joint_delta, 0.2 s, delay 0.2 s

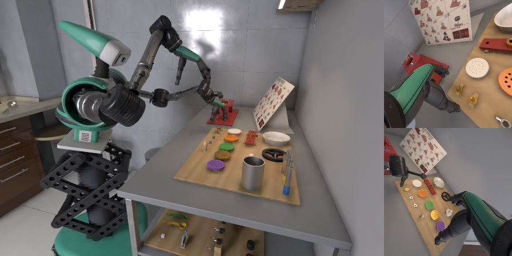R joints 114 60 -51 114 -98 106 -133, 471 -236 327, 6 1 -100, 100 1 6, 96, tips 15 -12 123, 21 106 124, 4 106 125, -13 107 122, -28 104 102. L joints 84 5 -56 69 20 -102 72, 667 29 67, 0 0 -100, -86 -51 -1, 85, tips 15 3 125, 23 -97 125, 6 -97 125, -10 -41 66, -22 -39 60. Torso joints 160. Base. Camera 323 -1080 447, 16 92 -35, 99 -17 0

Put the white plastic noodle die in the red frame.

R500502501500501500499500 L501499500500500499500501t500500500i501500501m500499500r500500500l500500500 B558561411
